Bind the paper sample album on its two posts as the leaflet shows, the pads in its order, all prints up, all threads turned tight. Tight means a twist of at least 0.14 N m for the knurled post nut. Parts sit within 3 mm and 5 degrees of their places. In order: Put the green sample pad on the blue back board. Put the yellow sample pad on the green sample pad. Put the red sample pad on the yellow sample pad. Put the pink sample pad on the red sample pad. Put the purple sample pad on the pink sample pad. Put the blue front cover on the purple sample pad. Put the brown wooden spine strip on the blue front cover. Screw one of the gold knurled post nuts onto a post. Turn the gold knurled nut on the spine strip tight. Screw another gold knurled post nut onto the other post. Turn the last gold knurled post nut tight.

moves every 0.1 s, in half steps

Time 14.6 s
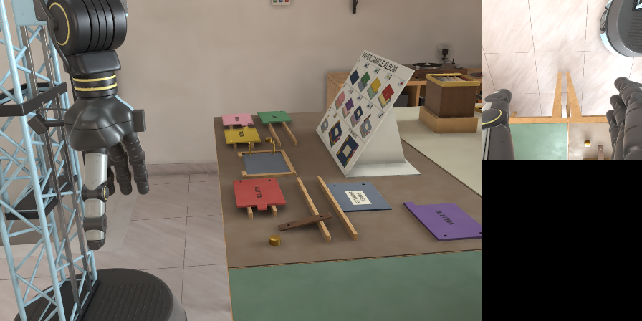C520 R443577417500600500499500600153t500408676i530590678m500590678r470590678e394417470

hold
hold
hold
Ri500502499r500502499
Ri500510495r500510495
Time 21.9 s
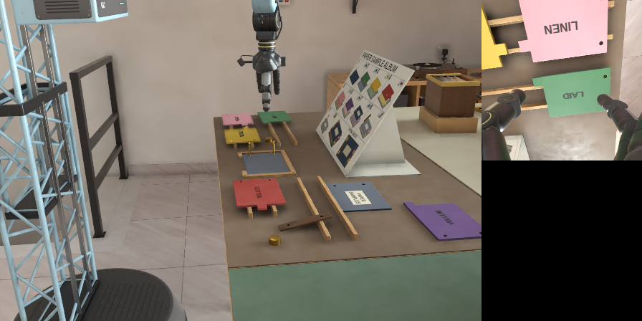C520 R516591661500600500517500599116t500430676i530625657m500569678r470619662e491423604

R514500517500578500500e490496537
R514500517500578500500e490498535
R514502515500578500500e489498540
R514502517500576498500e486496544
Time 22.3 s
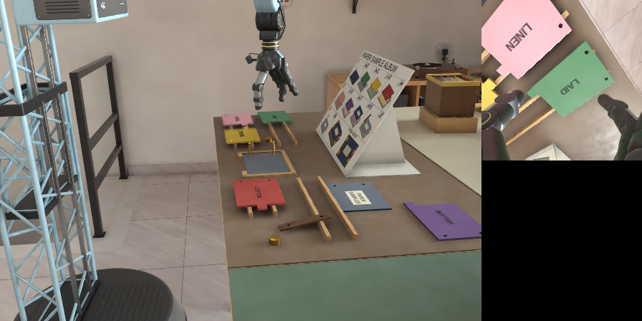C520 R519591664500600501568500574118t500428676i530625657m500569678r470619662e489423612

R512502518500574498500e486498544
R512504516500572500500e485500543
R511504514500566500500e486500538
R509506512500558500500e489502533
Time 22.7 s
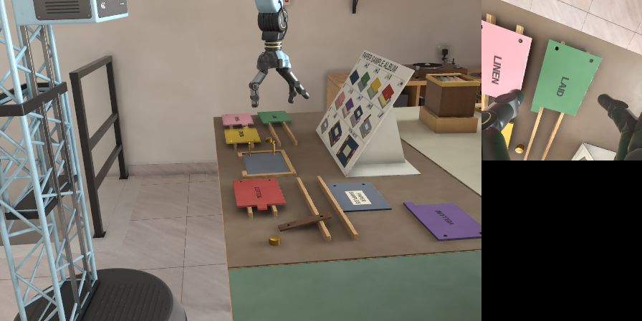C520 R521592667500600500595500530118t500428676i530625657m500569678r470619662e486423621

R509510510500542498500e494508526
R505514505500526498500e496510519
Re498508511
R500502500502502500500
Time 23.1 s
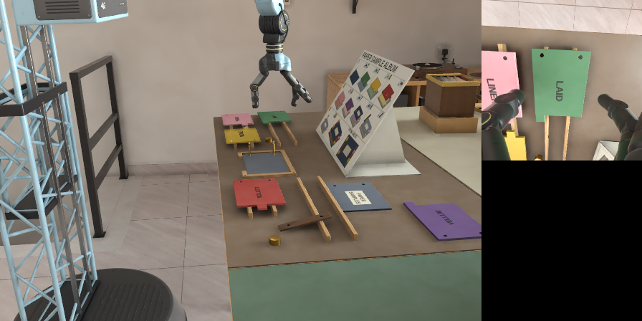C520 R523594669500600500600500509118t500428676i530625657m500569678r470619662e486424625

hold
R500500500500500500500
hold
hold
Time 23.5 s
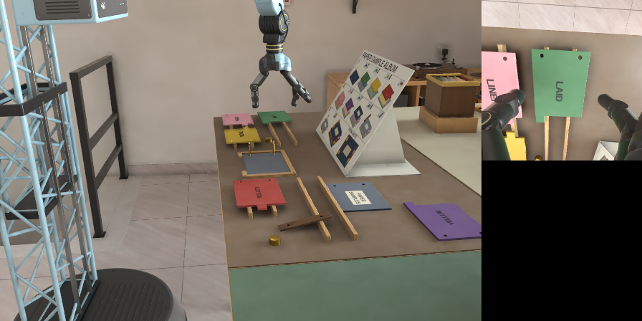C520 R523594669500600500600499509118t500428676i530625657m500569678r470619662e486424625

R498518499
R496538499
R496546501
R500538502
